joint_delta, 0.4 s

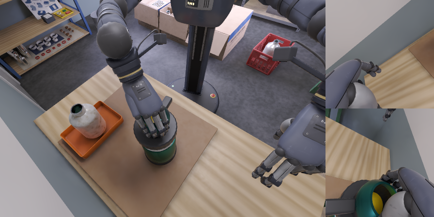R joints 90 7 -71 46 86 -69 -14, 701 15 298, -2 -1 -100, 62 78 -2, 89, tips 15 -7 124, 22 96 125, 4 98 125, -13 93 122, -28 90 109. L joints 90 35 -63 54 74 -74 -1, 733 300 343, 0 0 -100, -96 28 0, 94, tips 15 8 124, 24 -101 125, 6 -101 125, -10 -40 66, -21 -39 60. Torso joints 701. Base. Camera 901 138 701, -49 -23 -84, -35 94 -6

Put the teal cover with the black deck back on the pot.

R474512481521498530504485t501554498i499469499m501480499r501493500l500500500 L500501500501500500501501t500500500m500500500r500500500l500500500 B500500500
